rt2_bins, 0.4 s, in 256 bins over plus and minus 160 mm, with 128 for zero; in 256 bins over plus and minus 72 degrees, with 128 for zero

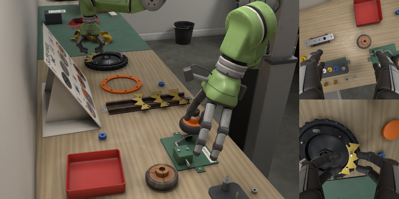R 528 -448 882, 1 0 -100, 99 -12 1, 33, tips 18 -25 131, 18 24 131, -18 24 131, -18 -25 131. L 399 527 1030, 32 -1 -95, -26 -96 -8, 126, tips 18 74 147, 18 -74 147, -18 -74 147, -18 74 147. Base. Camera 677 1061 1438, -25 -84 -48, -96 28 1

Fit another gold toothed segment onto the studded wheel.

0 98 178 137 128 128 178 188 128 128 128 128 128 128 128 128 128 128 128 128 128 128 128 128 128 128 0 128 128 128 128 128 128 128 128 128 128 128 128 128 128 128
